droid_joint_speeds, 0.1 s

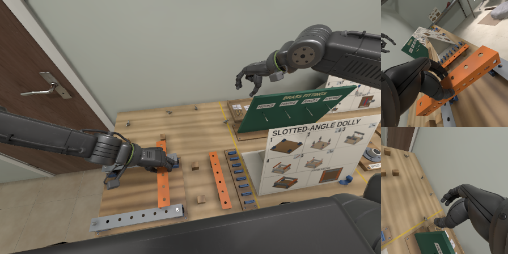R joints 123 73 -120 118 90 -51 15, 490 -262 310, 0 0 -100, 86 50 0, 40, tips 12 13 104, 20 66 106, 5 66 105, -8 34 55, -18 32 50. L joints 113 40 -146 137 42 -7 33, 306 59 158, 0 -12 -99, -1 99 -12, 31, tips 14 -17 104, 20 -60 105, 6 -60 105, -9 -36 47, -18 -35 43. Torso joints 784. Base. Head -9 54. Camera 125 -12 644, 57 -9 -81, -15 -99 0

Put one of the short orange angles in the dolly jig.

[0.00, 0.01, 0.00, 0.01, 0.00, 0.00, 0.00, 0.50, 0.000, 0.000, 0.000, 0.000, 0.000, 0.000, 0.000, 0.000, 0.000, 0.000, 0.000, 0.000, 0.000, 0.000, 0.000, -0.02, 0.65, 0.02, 0.02, 2.44, -0.31, -2.85, 0.80, 0.000, 0.000, 0.000, 0.000, 0.000, 0.000, 0.000, 0.000, 0.000, 0.000, 0.000, 0.000, 0.000, 0.000, 0.000, 0.001, 0.000, 0.000, 0.00, 0.00, 0.00]
